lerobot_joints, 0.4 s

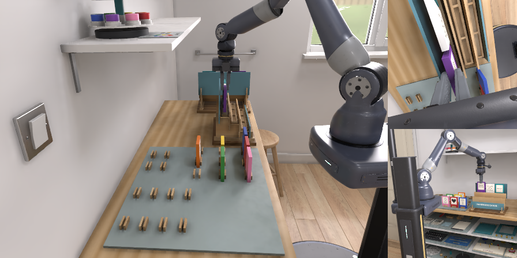R joints 47 43 71 0 65 -131, 416 -383 242, 1 0 -100, -99 12 -1, 11. Torso joints 591. Base. Camera 595 812 581, -3 -91 -40, -100 5 -2
{"j1.pos": 47.3, "j2.pos": 43.1, "j3.pos": 71.2, "j4.pos": 0.4, "j5.pos": 65.4, "j6.pos": -130.6, "grip.pos": 10, "t1.pos": 590.7, "forward.pos": 0.0, "left.pos": 0.0, "turn_left.pos": 0.0}

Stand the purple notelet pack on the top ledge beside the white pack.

{"j1.pos": 47.2, "j2.pos": 43.2, "j3.pos": 71.6, "j4.pos": 0.4, "j5.pos": 64.9, "j6.pos": -130.6, "grip.pos": 8, "t1.pos": 590.7, "forward.pos": -0.1, "left.pos": 0.0, "turn_left.pos": 0.0}
